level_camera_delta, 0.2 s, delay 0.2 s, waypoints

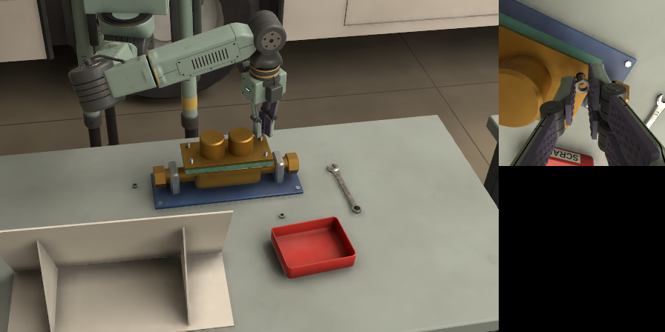R 57 995 1304, 0 100 0, 81 0 58, 11. Base. Camera 1130, 2 65 76, 100 -3 0

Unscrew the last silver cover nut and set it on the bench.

R500496500500501500496 B500500500
